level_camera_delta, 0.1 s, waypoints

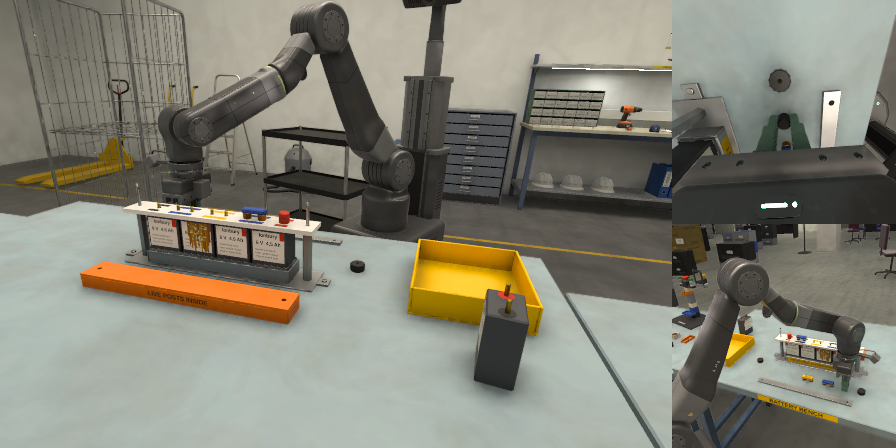R -309 303 792, 0 100 0, 25 0 97, 17. Base. Camera 321, 1 33 94, 100 -3 0

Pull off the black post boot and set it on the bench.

R500501500500498500514 B500501500
